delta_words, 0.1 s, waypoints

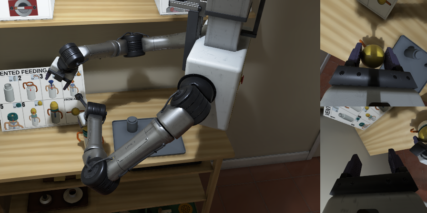R -378 865 1129, -48 85 21, 85 51 -13, 70. L -270 1072 1110, -32 80 51, 84 0 54, 56. Base. Camera 1253, 3 66 75, 100 -5 0

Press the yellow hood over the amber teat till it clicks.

R right 0 tipaway 0 L down 9 tipaway 0 close 10 B500499500
